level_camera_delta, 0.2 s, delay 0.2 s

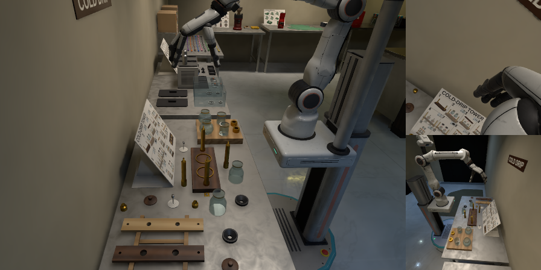R -19 279 971, 0 100 0, -100 0 -6, 136, tips 21 -15 175, 30 148 177, 6 149 178, -18 150 173, -40 147 146. Base. Camera 840, 2 53 85, 100 -3 0

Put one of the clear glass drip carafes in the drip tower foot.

R500500499501500500500 B487595499
